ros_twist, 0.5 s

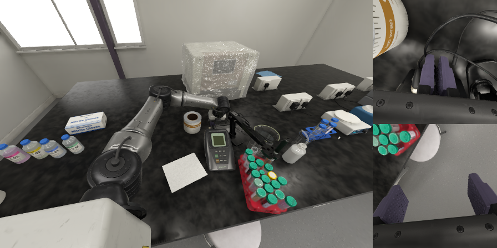R 621 8 336, -1 15 -99, 73 -67 -11, 94. L 451 626 87, -7 27 -96, 99 -12 -11, 7. Camera 175 80 644, 13 70 -70, 98 -18 0

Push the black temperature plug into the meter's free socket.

right_twist: {linear: {x: 0.000, y: 0.000, z: 0.000}, angular: {x: 0.00, y: 0.00, z: 0.00}}
right_gripper: {position: 0.094}
left_twist: {linear: {x: -0.004, y: -0.016, z: 0.001}, angular: {x: 0.00, y: -0.01, z: 0.00}}
left_gripper: {position: 0.000}
